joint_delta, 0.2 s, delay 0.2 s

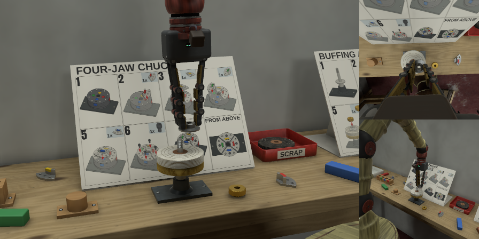R joints 10 11 29 90 -1 50 7, 587 -103 170, -1 -1 -100, -30 -95 1, 24. Torso joints 250. Camera -79 350 381, 81 -52 -26, -55 -84 -3

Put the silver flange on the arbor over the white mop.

R479504505501506490517490
